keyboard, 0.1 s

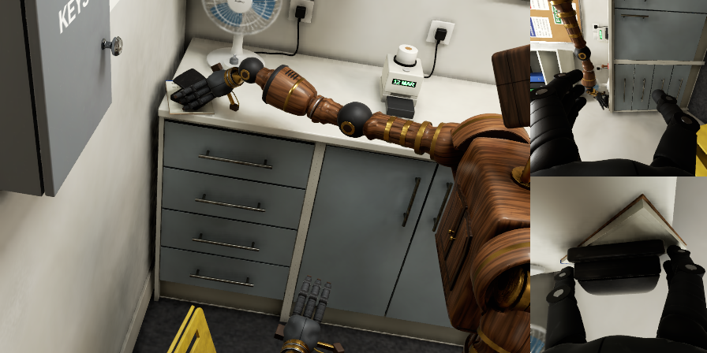R -89 1010 1777, -66 63 41, -53 -1 -85, 126, tips 0 -76 145, 23 75 146, 0 74 146, -23 97 134. L 240 1084 998, 28 7 96, -6 100 -5, 101, tips 0 60 144, 23 -58 146, 0 -58 146, -23 -58 146. Camera 1949, 7 59 80, 99 -12 0

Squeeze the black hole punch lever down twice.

R> d6 r6 s3 ring 0 2 -2
